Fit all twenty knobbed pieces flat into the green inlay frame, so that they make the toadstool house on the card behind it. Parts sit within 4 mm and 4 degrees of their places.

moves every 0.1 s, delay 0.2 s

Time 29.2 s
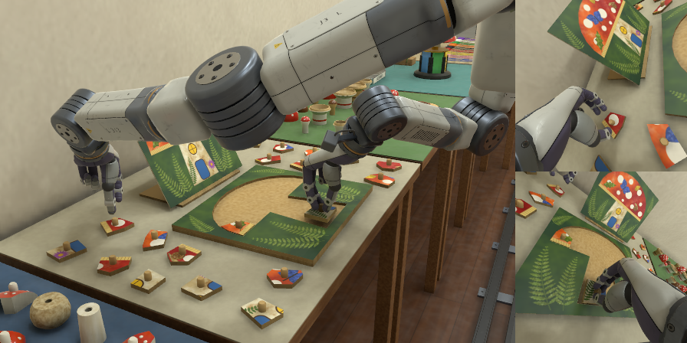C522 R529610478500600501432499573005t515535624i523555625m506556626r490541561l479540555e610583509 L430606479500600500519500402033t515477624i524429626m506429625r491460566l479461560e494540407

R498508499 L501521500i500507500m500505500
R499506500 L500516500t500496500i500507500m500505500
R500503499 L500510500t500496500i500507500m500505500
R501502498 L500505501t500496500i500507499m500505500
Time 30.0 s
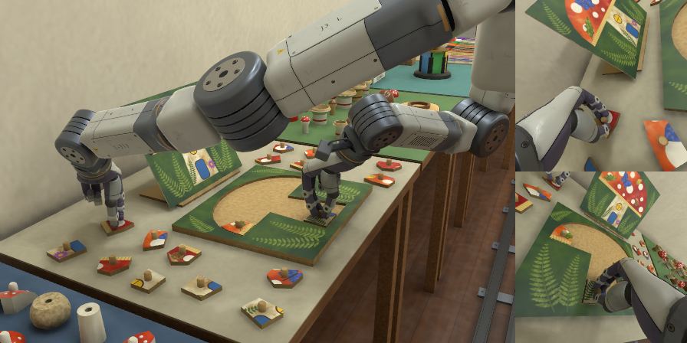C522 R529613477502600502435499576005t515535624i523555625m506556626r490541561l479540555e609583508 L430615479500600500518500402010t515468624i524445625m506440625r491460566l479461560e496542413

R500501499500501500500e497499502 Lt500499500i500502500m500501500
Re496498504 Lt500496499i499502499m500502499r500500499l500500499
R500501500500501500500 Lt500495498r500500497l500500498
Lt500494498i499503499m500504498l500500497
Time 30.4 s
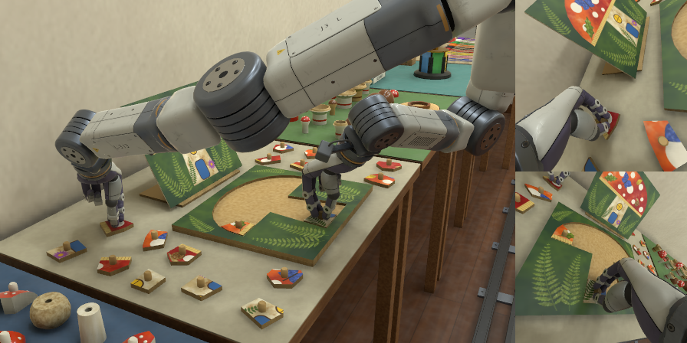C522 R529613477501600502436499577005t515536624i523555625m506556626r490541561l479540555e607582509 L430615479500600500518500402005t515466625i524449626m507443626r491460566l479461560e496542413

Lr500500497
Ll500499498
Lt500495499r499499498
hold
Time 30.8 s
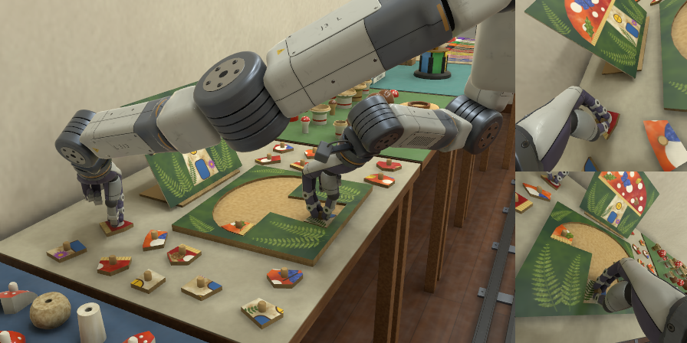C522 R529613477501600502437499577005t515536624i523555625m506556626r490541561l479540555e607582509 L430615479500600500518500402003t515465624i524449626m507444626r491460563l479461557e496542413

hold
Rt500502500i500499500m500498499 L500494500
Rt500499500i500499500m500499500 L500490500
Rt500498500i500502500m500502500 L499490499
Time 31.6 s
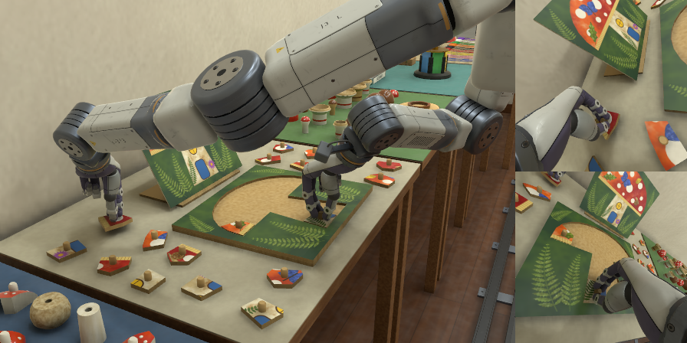C522 R529613477502600502436499577011t514533624i524558625m506559626r490541561l479540555e607582509 L430611479500600500518500402003t515465624i524450626m507444626r490459561l479460556e495541410

R502482518500489500500r500500502l500500502 L518487504500489500500
R502485528499482500500i500502500r500500502l500500502e508495541 L530487507500483500500
R503488536499478500500m500499500r500500502e513491552 L537487509500478500500
R503491541499475499500r500500502 L542490512501475500500e506502469
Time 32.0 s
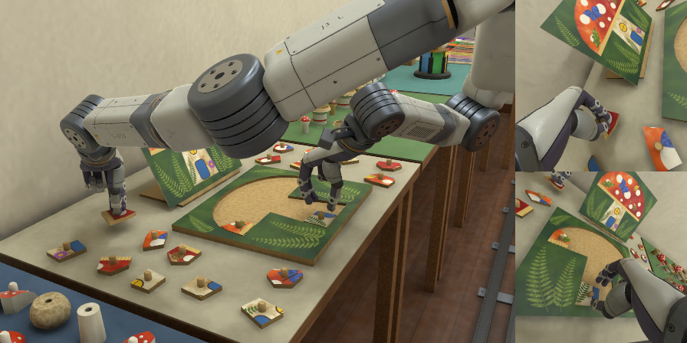C522 R529607481501600502429499570033t514523624i524571625m506571626r490541563l478540558e608581518 L434607480500600499528499404003t515465624i524450626m507444626r490459561l479460556e496541399

R503494542499474499500l501500501 L543492514501474500500
R503497543499473500500r500499501 L544496515501473499500
R504498547499471500500 L546497517500470499500
R504499555499465500500 L554499522500464500500
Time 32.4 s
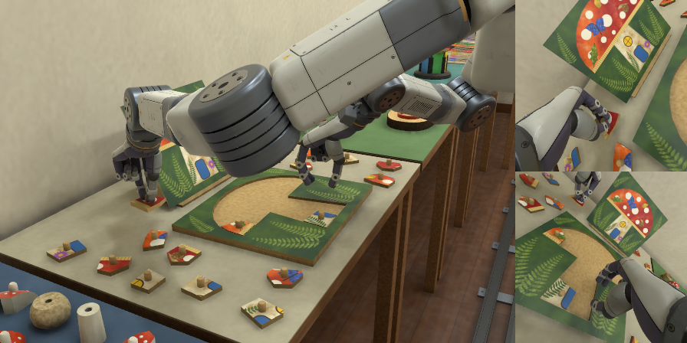C522 R531604497502600501409501541033t514522624i524571625m506571626r490541565l479540559e617575541 L451604485500600499558500419003t515465624i524450626m507444626r490459561l479460556e499544390

R505500563499460500500 L560500527500459500500
R506501565499460500500 L559499530500458500500
R505500563498462500500 L556499531500460500500
R504500557498465500500 L551500530500463500500e526524563
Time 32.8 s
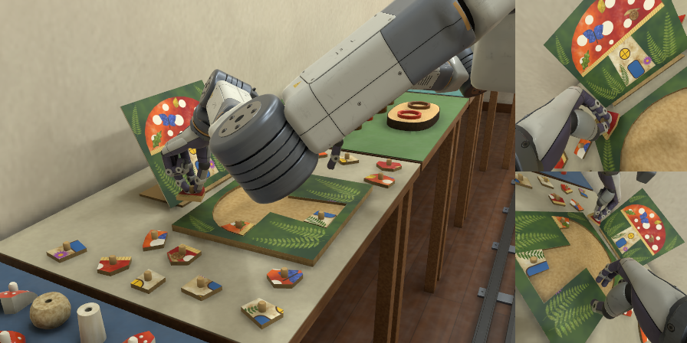C522 R533603520502600502400502492033t514522624i524571625m506571626r490540566l479540559e629556565 L473603493500600500590500457003t515465624i524450626m507444626r490459561l479460556e506556402

R503500554499468500500e501461525 L547501529499466500500e528518564
R502500546499472500500e496474515 L539501526499471500500e527512557
R501500535499478501500e494486507 L531501522499478500500
R502500524499483500500 L522500516499484500500
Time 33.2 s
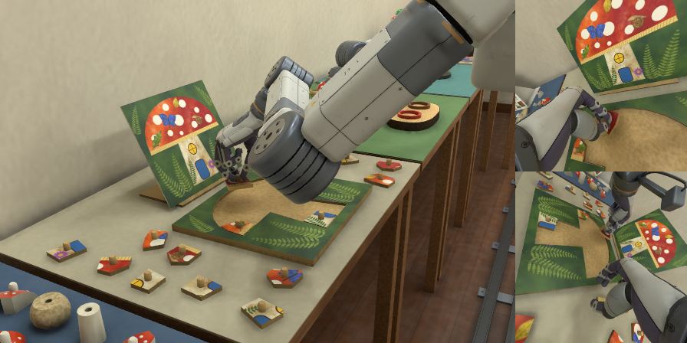C522 R534603543501600501415502447033t514522624i524571625m506571626r490540566l479540559e631541576 L493603505500600501600500506003t515465624i524450626m507444626r490459561l479460556e517565426

R502500520500486500500 L518500514499486499500i500501500r500499499l500500499
R501500520500487500500 L517500513500486499500
R502501521500486500500 L520500517501487499500e501488527
R502501525500484500500 L523501518500486500500e477461533
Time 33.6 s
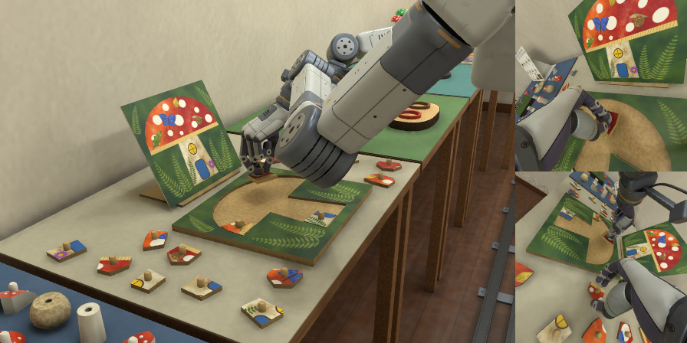C522 R535603552500600500428500431033t514522624i524571625m506571626r490540566l479540559e629539576 L501603511500600500596500527003t515465624i524449626m507444626r490459561l478460556e522565435

R502501534500479500500 L525502522499480500500e476445546
R502501539500476500500 L526504523499475500500e496452551
R502503532499479500500 L524507522500479499500e514473542
R502504521500486500500 L517509515500486499500e516486528
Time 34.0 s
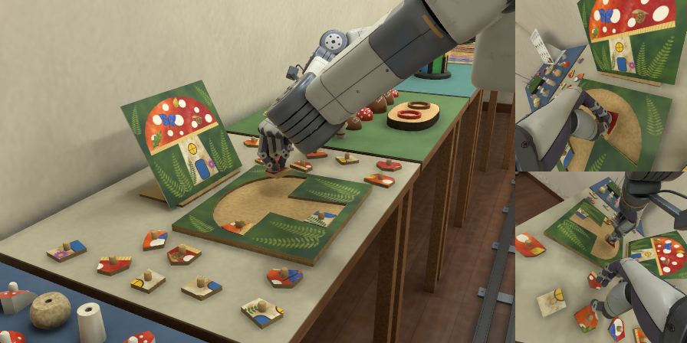C522 R536603565500600500450500414033t514522624i524571625m506571626r490540566l479540559e622539576 L512604520499600500586500552003t515465624i524449626m507444626r490459561l478460555e519549455

R501505510501492500500 L509510507500493500500e510493515
R501505504 L502509502500497500500e505497507
R500505501 L500508501e503500502
R500504500500500500500 L500506501
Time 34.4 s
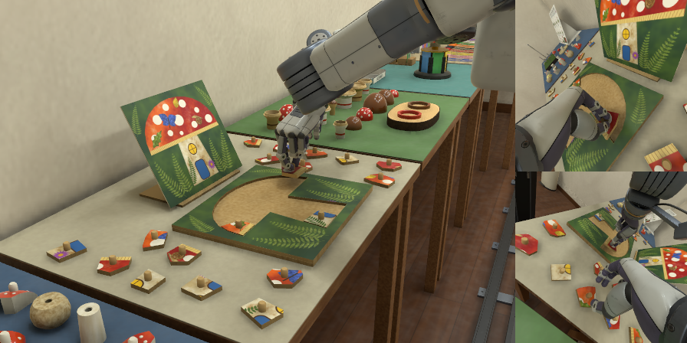C522 R536605573500600499466499406033t514522624i524571625m506571626r490540566l479540559e616539575 L518607525499600500575501566003t515465624i524449626m507444626r490459561l478460555e524545462

R500504500
L500501500
hold
hold
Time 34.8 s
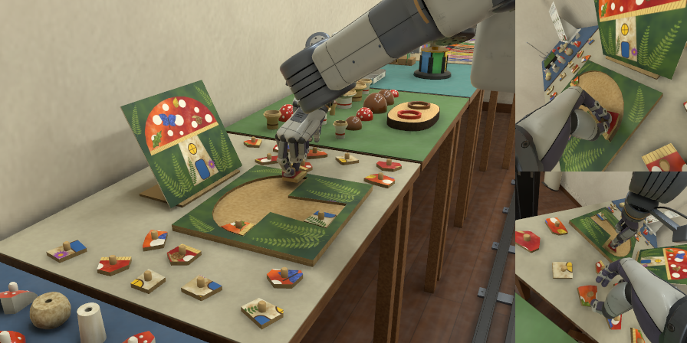C522 R536607573500600500466500406033t514522624i524571625m506571626r490540566l479540559e615539574 L518610526500600500575500567003t515465624i524449626m507444626r490459561l478460555e525546463

R500510500t501505500i500495500m500494500 L499503500501500501500
R500519500 L499506500
R500521500i500495500m500494500 L499507500500500501500
R499515500t500504500i500495500m501494499 L500506501
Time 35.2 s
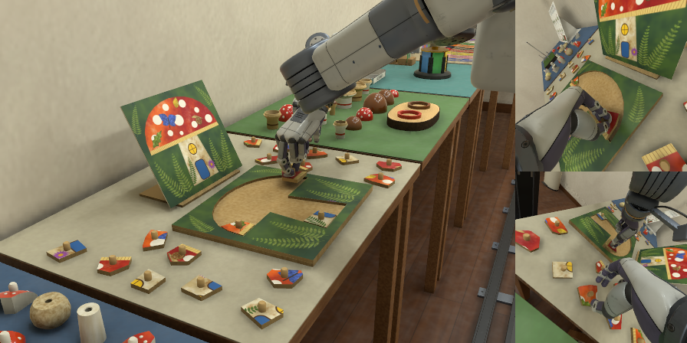C522 R536609573500600500466500406028t515525624i524569625m506568626r490540566l479540559e615541573 L518611526499600501575500566003t515465624i524449626m507444626r490459561l478460555e525546463

R500509500t500504500i500495500m501494500 L501504501
R501506500t500504500i500495500m500495500 L502502501
Rt500504500i500495500m500495500 L503501501
R500501500t500504500i500495500m500494500 L503501501
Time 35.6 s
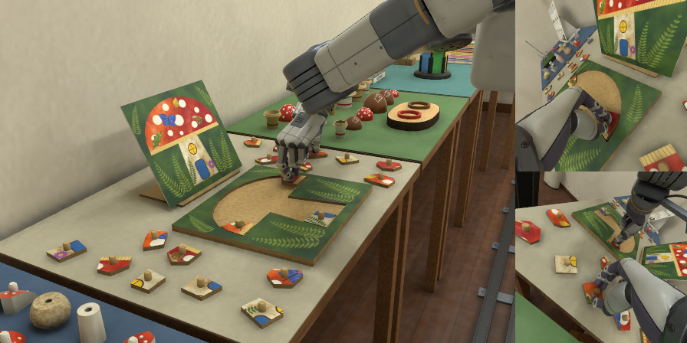C522 R536614573500600500466500406018t515529624i524563625m507561625r490540566l479540559e613542572 L518613526498600501575501566003t515465624i524449626m507444626r490459561l478460555e526547463

Rt500504500i500495500m500494500 L503500501
Rt500504500i500495500m500494500 L502500501
Rt499500500i500495500m500499499 L501500501500499500500
Rt500501500i500497500m500498499 L500501500
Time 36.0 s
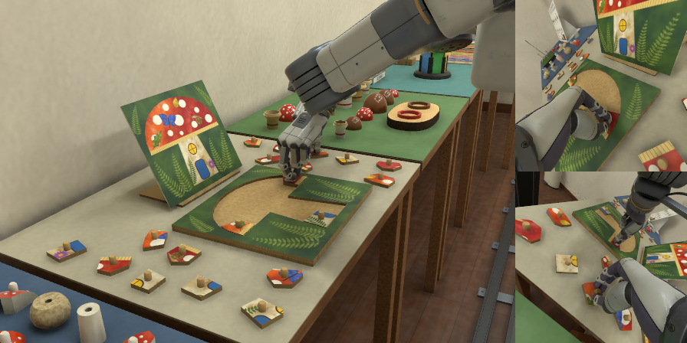C522 R536615573500600500466500406007t515534624i524557626m507554626r490540566l479540559e613543572 L519613526498600501575501566003t515465624i524449626m507444626r490459561l478460555e527547464

Rt500506498i499498498m499497498r500500499l500500499
Ri499499499r500500497l500500498
Rt501507498i499498499m500497499
Rr500500497l500500498 Lt501495499
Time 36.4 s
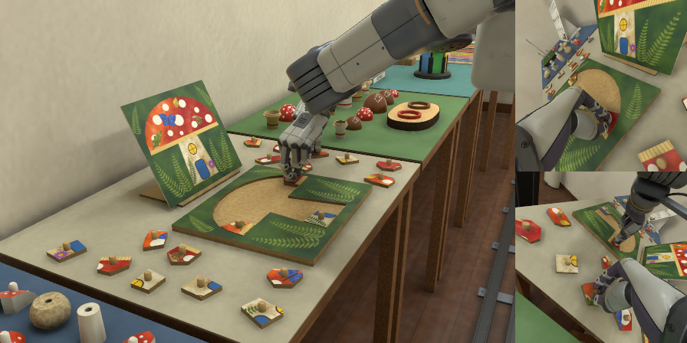C522 R536615573500600500466500406005t515534625i524555625m506552625r490540565l479540559e613543572 L519613526498600501574501567003t515465624i524449626m507443626r490459561l478460555e527547464

Rt500505499i499496499m500498500r500501498l500500498
Rr500501498
hold
R500497500 Lt500497499m500502499
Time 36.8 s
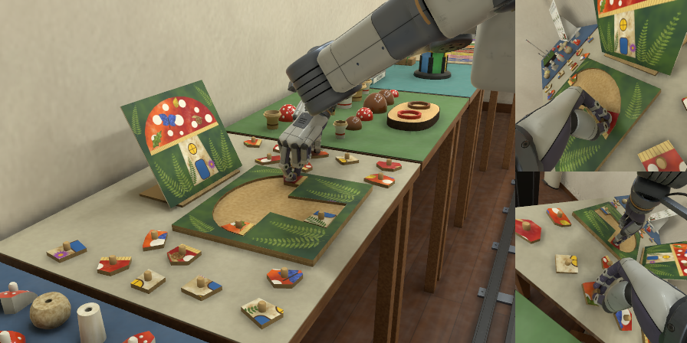C522 R536615573500600500466500406004t516535624i524555626m506552626r490540562l478540556e613543572 L519613526498600501574501567003t516465625i524449626m507443626r490459561l478460555e527547464

R500492500 Lt499500500i499500500m500501500
R500490500 Lt500502500i500497501m500498500
R500492500 Lt500504500i501494501m500496500
R500495500 L500497500t500510499i501485499m500489499r500500501l500500501
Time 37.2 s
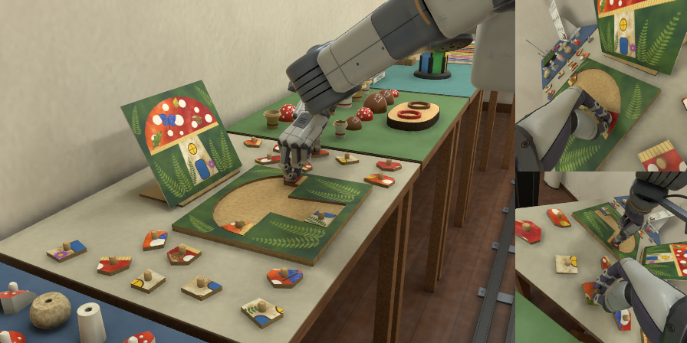C522 R536613573500600500466500406004t515535624i523555626m506552626r490541561l478540556e614542572 L519613526498600501574501567004t515466625i524449626m507443626r490459561l478460555e527547464

R500496500 L500492500t500514500i500480499m500486500r500500502l500500502
R500497500 L496486497t500508500i500485499m499490500
R500497500 L489483492500503500500i499492499r500500502l500500502
R497494495500502500500 L477483486500506500500r500500502
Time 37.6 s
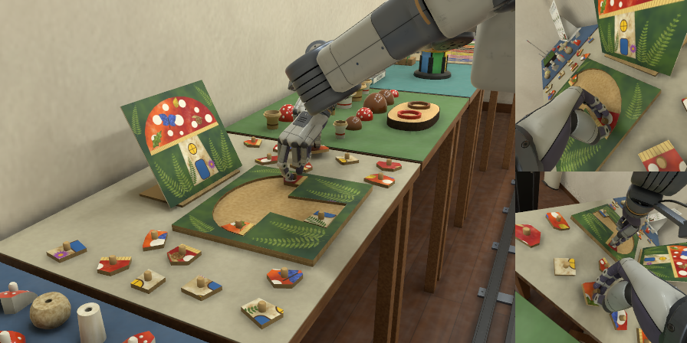C522 R536611573500600500466500406004t515535624i523555626m506552626r490541561l478540556e614541573 L519611526498600501574501567029t515477624i524433626m507431625r490459562l478460556e526546463

R492489487500506500500 L466485478500510500500r500500502l501500502e464491472
R486486475500511500500 L456489471500513500500r500500502e458489462
R479486463500517500500 L449493465499515500500e457488454
R472488451500522500500e504500501 L444496462499516500500r500501501l500501501e460487449
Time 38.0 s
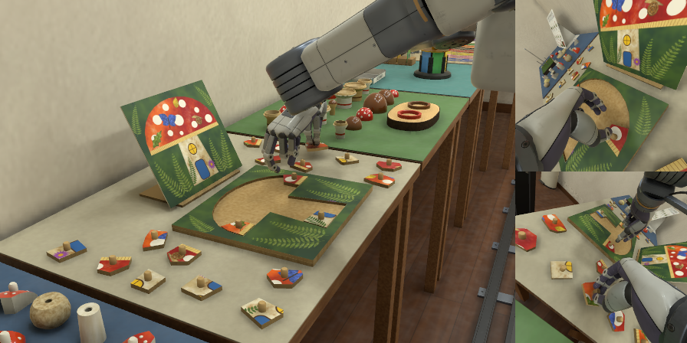C522 R534608570500600500461500408004t515535624i523555626m506552626r490541561l478540556e616541573 L509605520498600501581501559033t515477625i523429625m506429626r490459564l478460558e512543453

R467491442500527500500 L442498462500517500500r500501501e464485447
R465494437500529500500 L442500462500517500500e470485446
R464498436500529501500 L444501462500517499500e475484447
R464499436500530501500 L444500462500517500500e480483448
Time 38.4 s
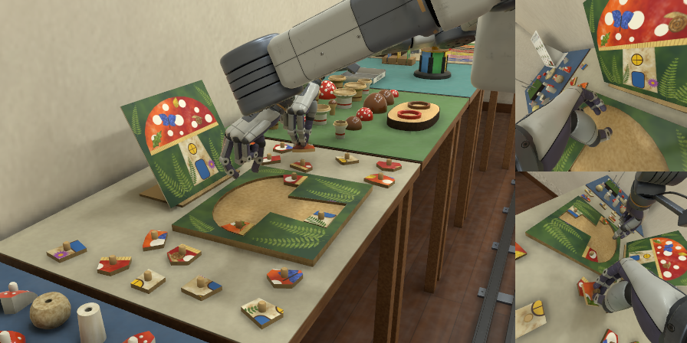C522 R523604550500600500434500425004t515535624i523555626m506552626r490541561l478540556e615541573 L486603505498600501592501539033t515477625i523429625m506429626r490460566l478461560e498537431

R463500435499530501500e469520477 L443500462500517500500e484483449
R464500436499530501500 L444500463500516500500e489484453
R464501436499530500500 L443499462500516500500e492484455
R464499438500530500500 L444500462500517500500
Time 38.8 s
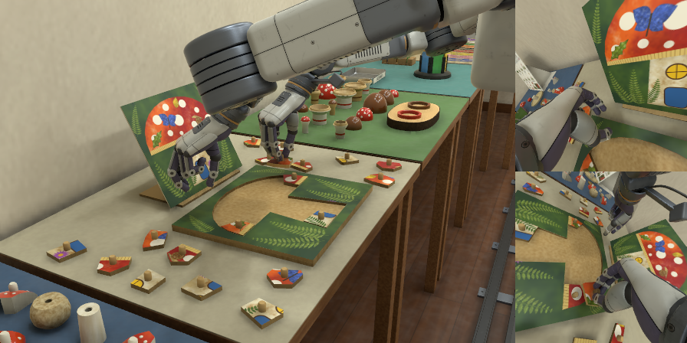C522 R508603524500600500410500457004t515535624i523555626m506552626r490541561l478540556e603548564 L463603489499600500599501516033t515477625i523429625m506429626r490460566l478461560e491531411

R463500437500531500500 L443500462500517500500
R466501440500529500500 L443500462500517500500
R471504448501525500500 L444500463500517500500e500489477
R478506460501520500500 L447500465500516500500e500490484
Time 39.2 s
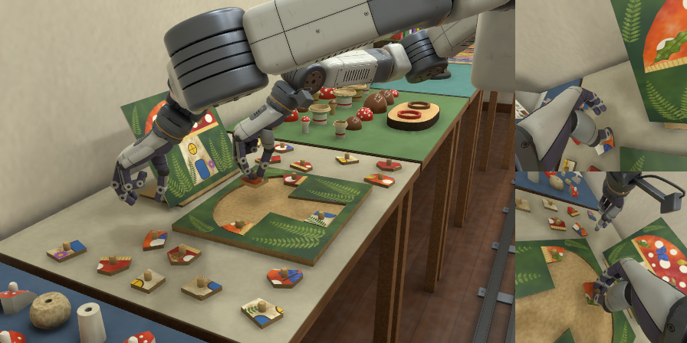C522 R494603498500600499400499497004t515535624i523555626m506552626r490541561l478540556e586558542 L440603474500600500600500493033t515477625i523429625m506429626r490460566l478461560e490526396

R485509473501514500500e480500466 L454500470500513500500e500494492
R491512485500508500500e487496482 L464501476500510500500e500498497
R495512493500504500500e492495493 L475503484500508501500
R499511498e496496500 L485504491500505501500
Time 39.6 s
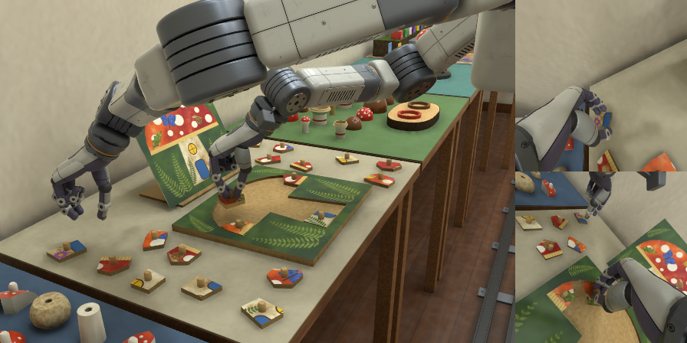C522 R486605484499600500402500520004t515535624i523555626m506552626r490541561l478540556e578560528 L422603462500600500597500474033t515477625i523429625m506429626r490460566l478461560e490523392

R500508499e497496503 L493505496
R500505501e497495504 L498505499500501500500
Re497494504 L500506500
hold
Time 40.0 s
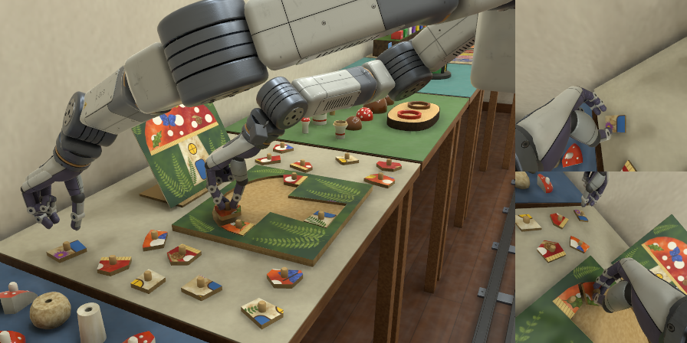C522 R484610482499600500403499524004t515535624i523555626m506552626r490541561l478540556e575557527 L414605457500600500594500467033t515477625i523429625m506429626r490460566l478461560e490524393

R501501500 L500502500
L500501500
hold
hold
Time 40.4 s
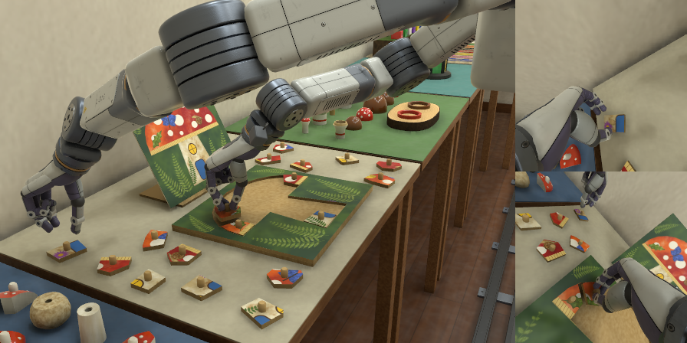C522 R484610482499600500403499524004t515535624i523555626m506552626r490541561l478540556e575556528 L414606457500600500594500466033t515477625i523429625m506429626r490460566l478461560e490525393

L501500501
R501500503 L501500504 B500499502
R502500507500501500500 L501500510500501500500 B500500506
R503500511500503500500 L501500517500502500500 B500500511
R504500514500504500500 L501500522500503500500 B500500515
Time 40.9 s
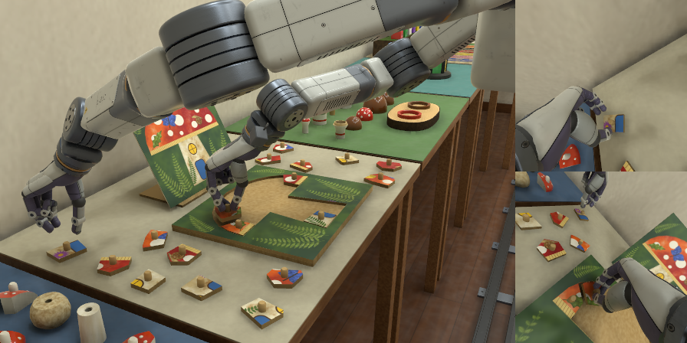C522 R485610482499600500403499523004t515535624i523555626m506552626r490541561l478540556e575557529 L415607457500600500594500467033t515477625i523429625m506429626r490460566l478461560e490525394

R505500516500504500500 L502500526500504500500 B500500518
R506500519500504500500e506499514 L502500529500505500500 B500500520
R506500520500504500500 L503499531500505500500 B500500521
R506499521500504500500 L503500531500504500500 B500500522
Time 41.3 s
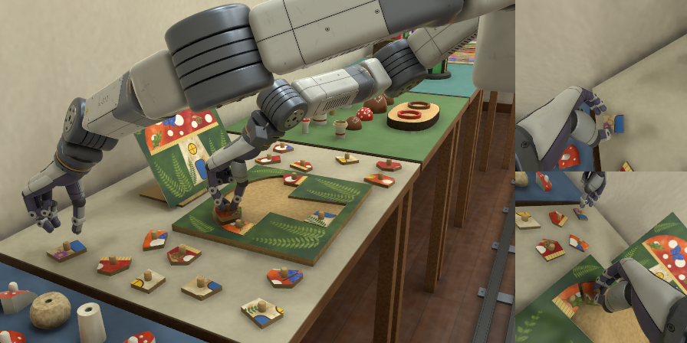C522 R485610482499600500403499524004t515535624i523555626m506552626r490541561l478540556e574557530 L415607457500600500594500466033t515477625i523429625m506429626r490460566l478461560e491526395

R506500519500504500500 L503500530500504500500 B500500520
R505500517500504500500 L502500526500504500500 B500500518
R504500513500503500500t499505498i499496498l500501499 L501500521500503500500 B500500515
R503500510500502500500 L501500515500502500500 B500500511
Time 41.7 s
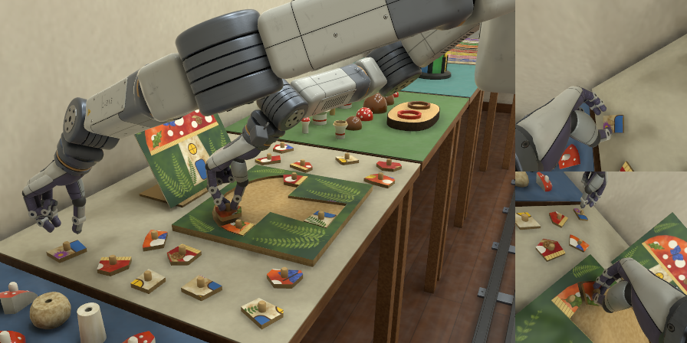C522 R485610482499600500403499524004t515535624i523555626m506552626r490541561l478540556e571557533 L415607458500600500594500466033t515477625i523429625m506429626r490460566l478461560e494528397

R502500506 L501500509 B500500507
L500500504
hold
L500500500
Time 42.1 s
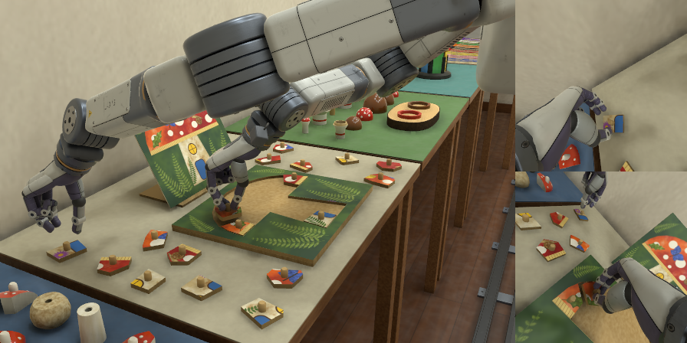C522 R484610482499600500403499524004t514534624i523555625m506552626r490541561l478541555e570558534 L415607457500600500594500466033t515477625i523429625m506429626r490460566l478461560e495528398

hold
hold
R499503498502500499500 L500509499t500495500i500504500m500505500
R499505497504501499500 L500518499
R499506497504501499500 L500521500t500495500i500504500m500505500
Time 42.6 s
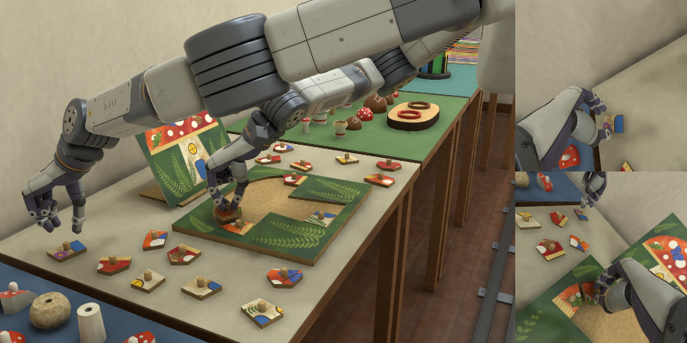C522 R485610482499600500403499524004t514534624i523555625m506552626r490541561l478541555e570558533 L414607457500600500594500466033t515477625i523429625m506429626r490460566l478461560e496529398

R499506499 L500516500t499495500i500504500m500506500
R499505500 L500510500t499496500i501504500m500505500
R500502499 L501506500t500496500i500504500m500506500
R499500497 L500502500t500495500i500504500m500506500
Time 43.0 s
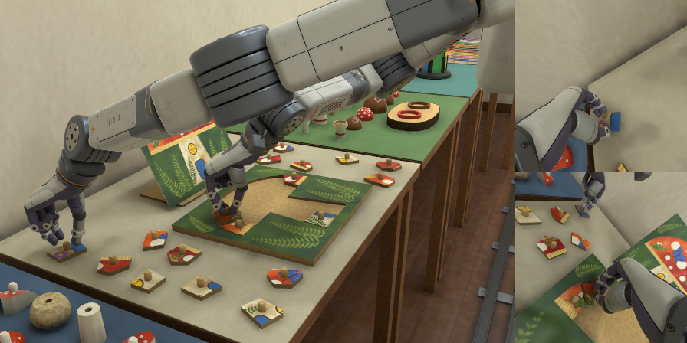C522 R484612481501600504403500524004t514534624i523555625m506552626r490541561l478541555e569558531 L414613457500600500594500466022t515472625i523434625m506435626r490460566l478461560e497532401

R498500497 Lt500495500i500505500m500506500
R498501498 Lt500495500i500505500m500506500
Lt500495500i500505500m500506500
Lt500500499i500505500m500501499
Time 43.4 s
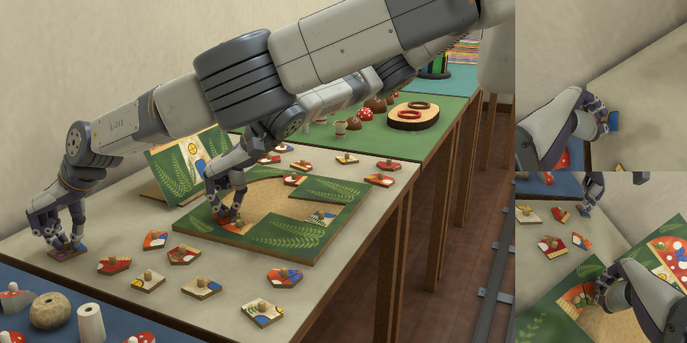C522 R484613481501600504403500524004t514534624i523555625m506552626r490541561l478541555e568558530 L415615457500600500594500466009t515465625i524440625m506443626r490460566l478461560e497533402

R500500500500501500500 Lt500498499i500501500m500502499
Rt501505499 Lt500494498i499501499m500503498r500500499l501500499
Lr500500497l501500497
hold
